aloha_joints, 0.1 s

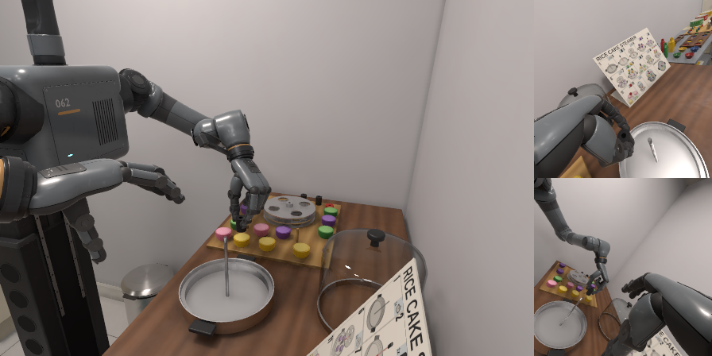R joints -7 46 35 130 109 -80 -34, 435 -290 332, 25 44 -86, 44 75 50, 96, tips 17 -13 122, 29 106 123, 6 107 125, -18 107 121. L joints 41 43 -49 124 47 -71 51, 502 -15 203, -16 -21 -96, -88 47 4, 7, tips 17 -30 123, 25 -62 125, 6 -45 63, -14 -42 57. Torso joints 761. Base. Camera 705 -627 544, -22 91 -35, 97 24 1
[0.710, 0.756, -0.851, 2.156, 0.813, -1.244, 0.896, 0.08, 0.017, -0.030, 0.123, 0.025, -0.062, 0.125, 0.006, -0.045, 0.063, -0.014, -0.042, 0.057, -0.129, 0.805, 0.618, 2.272, 1.907, -1.396, -0.594, 1.00, 0.017, -0.013, 0.122, 0.029, 0.106, 0.123, 0.006, 0.107, 0.125, -0.018, 0.107, 0.121, 0.761, 0.000, 0.000, 0.000]

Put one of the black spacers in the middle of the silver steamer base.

[0.731, 0.712, -0.877, 2.203, 0.782, -1.306, 0.974, 0.00, 0.018, -0.039, 0.120, 0.024, -0.053, 0.122, 0.006, -0.045, 0.063, -0.013, -0.042, 0.056, -0.128, 0.805, 0.617, 2.272, 1.906, -1.395, -0.594, 1.00, 0.017, -0.013, 0.122, 0.029, 0.106, 0.124, 0.006, 0.107, 0.125, -0.018, 0.107, 0.121, 0.761, 0.000, 0.000, 0.000]
